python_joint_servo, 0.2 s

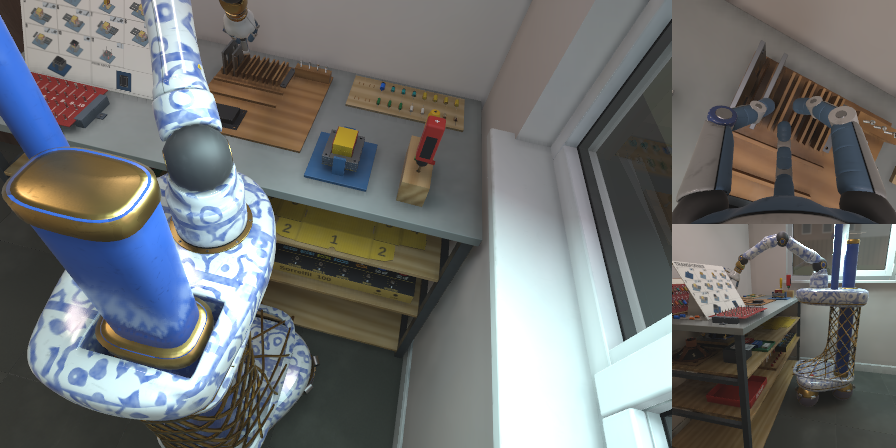R joints -36 56 -35 71 46 31 81, 745 193 973, 53 11 -84, -1 -99 -13, 26, tips 0 -21 147, 18 10 146, -18 11 146. Torso joints 584. Base. Camera -395 -291 1628, 62 6 -78, 22 -97 10
arm.servo_j([-0.625, 0.974, -0.607, 1.247, 0.800, 0.544, 1.421])
arm.gripper.move(0.026)
arm.move_thumb(0.000, -0.021, 0.147)
arm.move_index(0.018, 0.010, 0.146)
arm.move_middle(-0.018, 0.011, 0.146)
torso.move(0.584)
base.move(0.000, 0.000, 0.000)

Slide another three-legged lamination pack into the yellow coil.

arm.servo_j([-0.654, 1.041, -0.644, 1.152, 0.791, 0.528, 1.500])
arm.move_index(0.018, 0.011, 0.146)
